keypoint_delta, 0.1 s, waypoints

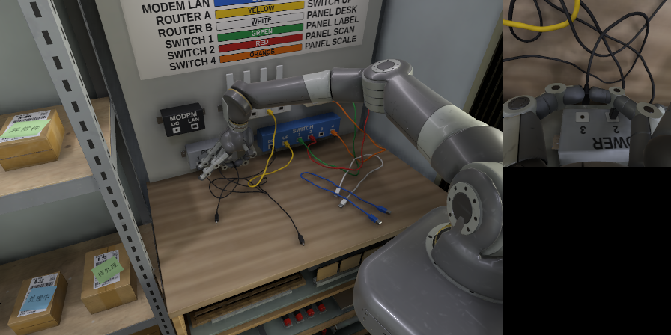R -90 642 887, -16 98 13, -90 -9 -43, 5, tips 0 -16 157, 30 126 155, 0 12 159, -30 114 166. Base. Camera 711, -2 59 81, 100 4 0

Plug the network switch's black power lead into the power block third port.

R497501507495500500505500504t500519488i500500500m500471478r500506494 B500500500
